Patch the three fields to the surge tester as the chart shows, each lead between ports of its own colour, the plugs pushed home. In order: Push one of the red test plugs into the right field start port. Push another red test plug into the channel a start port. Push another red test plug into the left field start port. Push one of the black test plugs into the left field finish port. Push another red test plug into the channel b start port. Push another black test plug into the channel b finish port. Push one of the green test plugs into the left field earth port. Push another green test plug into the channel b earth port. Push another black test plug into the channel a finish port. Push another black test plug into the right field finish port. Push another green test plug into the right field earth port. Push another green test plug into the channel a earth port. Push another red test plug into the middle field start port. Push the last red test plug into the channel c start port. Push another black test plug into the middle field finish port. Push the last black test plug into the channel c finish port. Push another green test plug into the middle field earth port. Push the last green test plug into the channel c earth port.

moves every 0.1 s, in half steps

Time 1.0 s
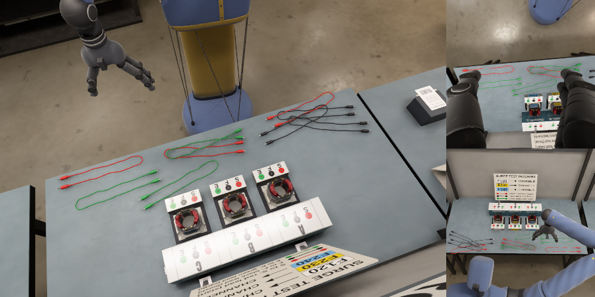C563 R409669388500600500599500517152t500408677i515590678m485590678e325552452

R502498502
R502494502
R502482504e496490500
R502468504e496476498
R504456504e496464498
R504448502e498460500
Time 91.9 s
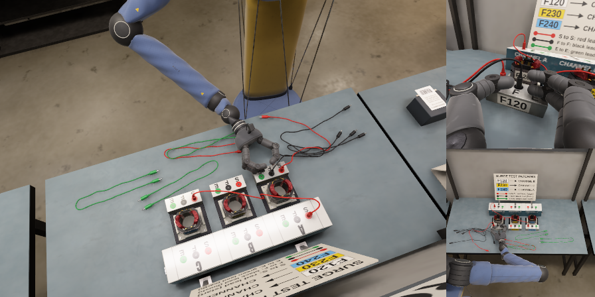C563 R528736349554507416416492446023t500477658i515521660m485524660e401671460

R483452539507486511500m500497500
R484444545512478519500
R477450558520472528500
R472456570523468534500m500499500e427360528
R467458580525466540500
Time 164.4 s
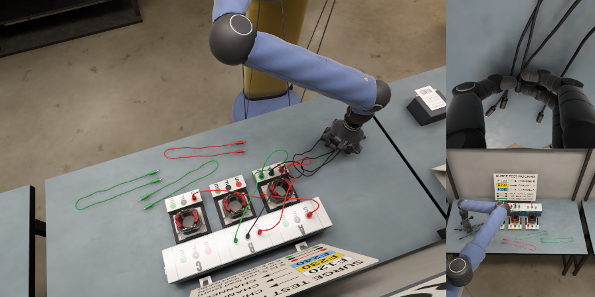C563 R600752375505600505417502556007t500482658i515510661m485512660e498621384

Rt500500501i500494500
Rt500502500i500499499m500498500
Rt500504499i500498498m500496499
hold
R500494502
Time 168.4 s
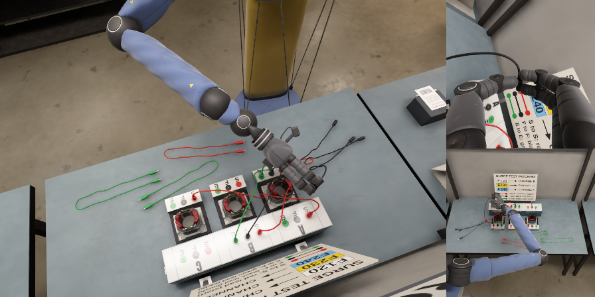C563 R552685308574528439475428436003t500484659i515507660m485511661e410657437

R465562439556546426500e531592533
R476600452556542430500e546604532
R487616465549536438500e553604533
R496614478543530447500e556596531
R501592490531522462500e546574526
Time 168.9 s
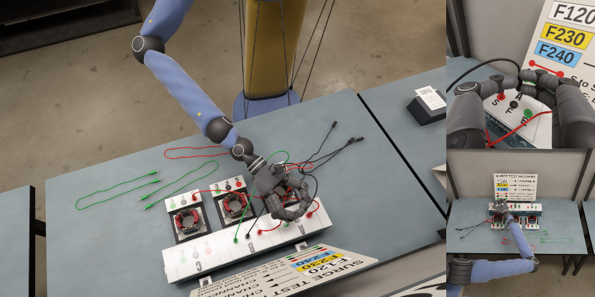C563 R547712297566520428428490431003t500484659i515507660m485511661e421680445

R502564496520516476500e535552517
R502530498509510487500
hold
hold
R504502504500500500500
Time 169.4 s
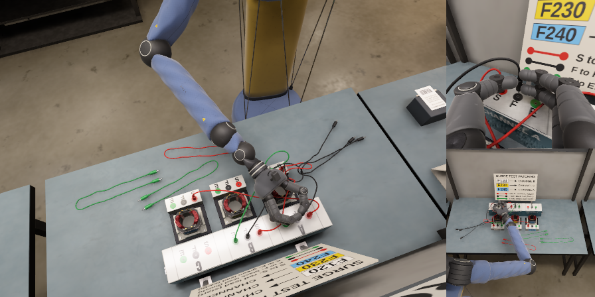C563 R547718297564519425424501435003t500484659i515507660m485511661e425687447

R501506506500500498500t500514492i500490494m500488493
R502506504i500489494m500487493
R502506504
R502504502t500515491
R502506502
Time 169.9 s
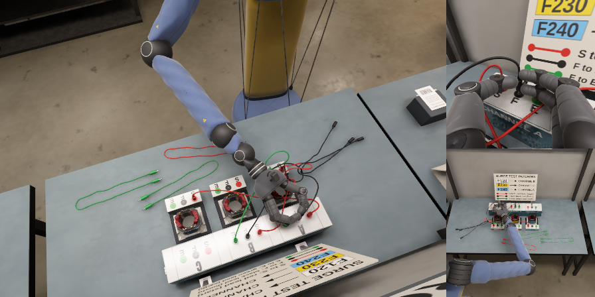C563 R547721297564519425424502435002t500484659i515506660m485511661e426689448

R502508502
R502512502
R504514502
R502516504
R502516504
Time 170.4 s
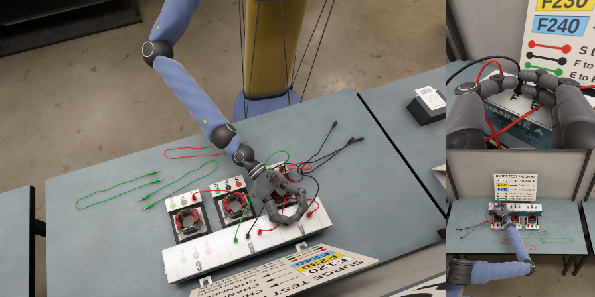C563 R546723297564518425424501435002t500484660i515506660m485511661e426690448

R502520502
R504522502
R504520502
hold
R502516502
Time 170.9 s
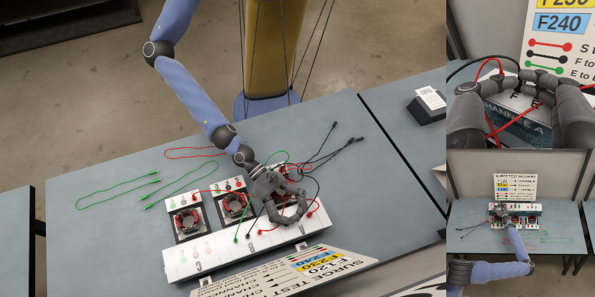C563 R546724297564518425424501435002t500484660i515506660m485511661e427690448

R502510502
R502506502
R504504502
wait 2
Rt500513492i500491494m500488493
Rt500506496i500500497m500497496
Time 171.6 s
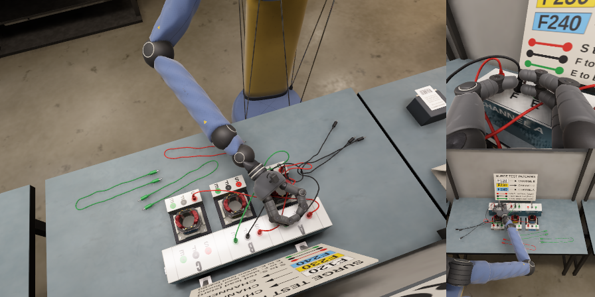C563 R546724297564519425424501435002t500484659i515506660m485511661e427690448

Rt500497498i500510499m500506498
Rt500494499i500511499m500509499
Rt500493500i500514501m500510500
Ri500508501m500510501
Ri500504501m500509502
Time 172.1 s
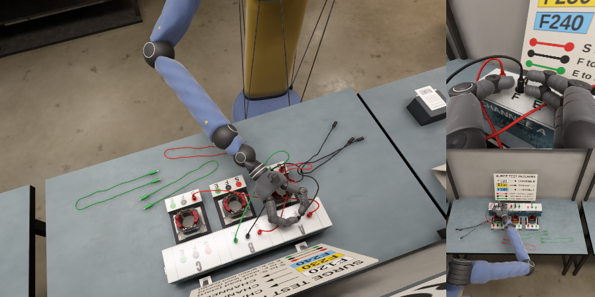C563 R547724297564519425424501435019t500478658i515521660m485518659e427690448

Rm500508502
R494500505m500507502
R489494511t500501500
R482484519e477488512
R474474528m500502501e464482519
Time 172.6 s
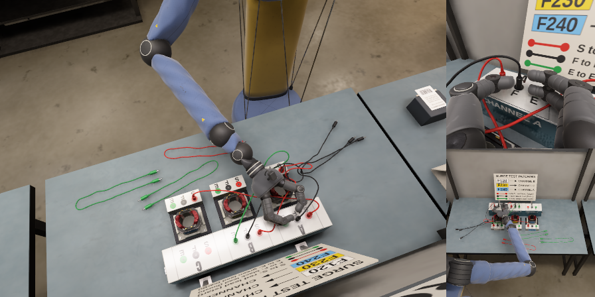C563 R544722300563519425424501436023t500478658i515521660m485525661e424689450

R459468533m500500501e456478526
R441470531m500499500e449474532
R430472524m500498500e447468532
R420476517m500497499e447464530
R433458512491494509500m500497499e449452516
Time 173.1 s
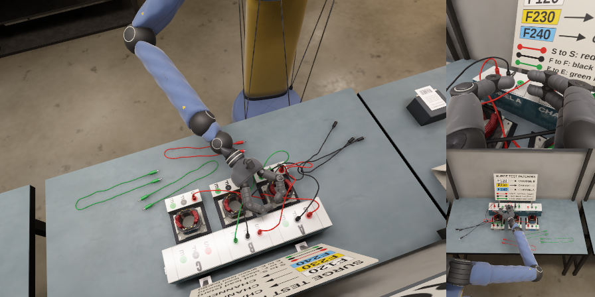C563 R526715306564519425424500435021t500478658i515521660m485523661e410681458

R465424509476486528500m500497499e452434496
R491400511460476549500e453416480
R497396518450470566500e452402476
R498412528448466574500e456402478
R501440536448462576500e463410481
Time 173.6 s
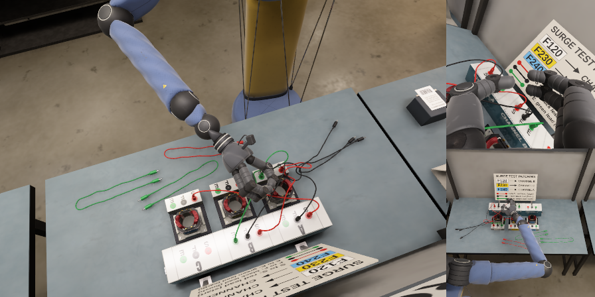C563 R523692311570526433458439433020t500478658i515521660m485521660e397659455

R508468545450456576500
R516488551452452574500
R527500560452450572500
R541508568452444568500
R552514577453440564500
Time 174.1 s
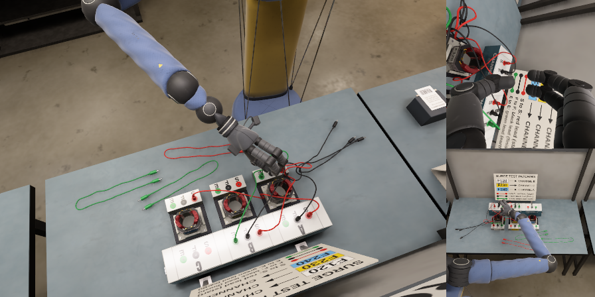C563 R529691326573546450535411470020t500478658i515521660m485521660e393643451

R561522583455436560500e513468465
R571530588457432555500e522474456
R577538589460430549500
R583546589464430545500
R583548585466430541500
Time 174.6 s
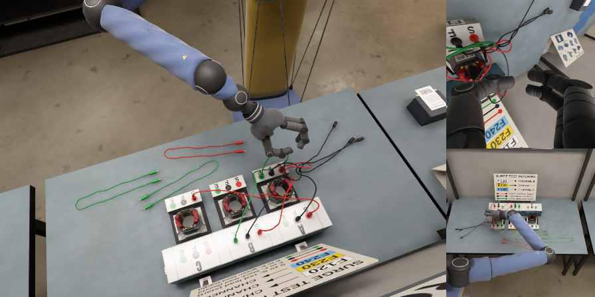C563 R549702350572565474569439538020t500478658i515521660m485521660e399638439

R585548585467428537500
R587548586469426536500
R589546586469424534500e583492415
R592546582469422532500
R590548580471418532500
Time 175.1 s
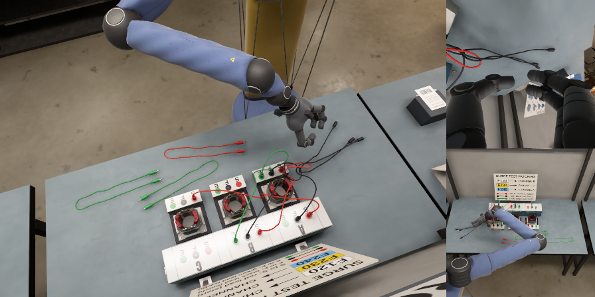C563 R572716373559581498534477591020t500478658i515521660m485521660e419638419

R590548580471416532500
R586546573471416530500
R579546567473416530500e643480416
R571544562476418528500e649474424
R564544555478420526500e654474434
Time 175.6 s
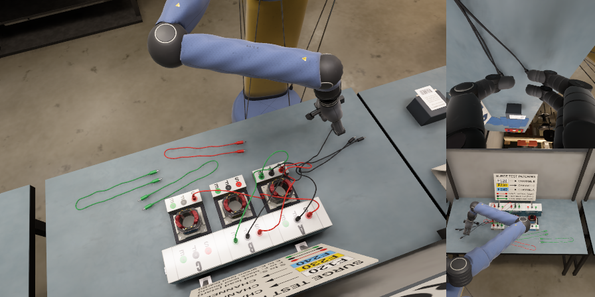C563 R592730391531594512460501592020t500478658i515521660m485521660e455634396

R558550549480420526500
R549554538482422527500
R538556529484428527500e645478468
R523546518488446521500e616466478
R509532509493466515500e582460485
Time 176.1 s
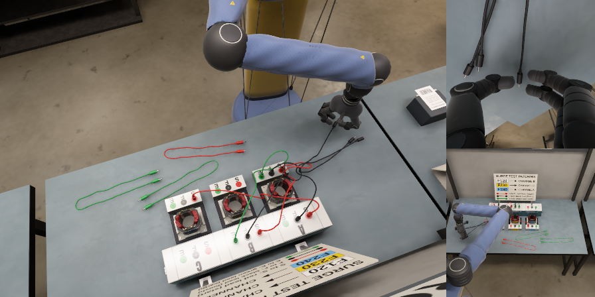C563 R601744399503599510414498551020t500478658i515521660m485521660e493628386

R502514504497484508500e539476493
Re514492497
R500498502
hold
R504500502t500499500
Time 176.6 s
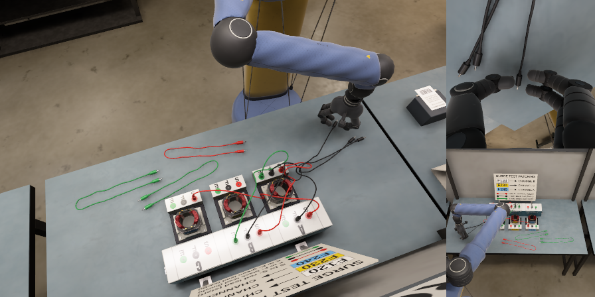C563 R601746399501600509412496547020t500478658i515521660m485521660e499624385

R506512504500498500500t500501499i500498499m500498499
R506522504t500502500i500497500m500498500
R504524504t500502499i500498499m500498499
R502518502t500504499i500496499m500496499
R502512502t500501500i500499500m500499500
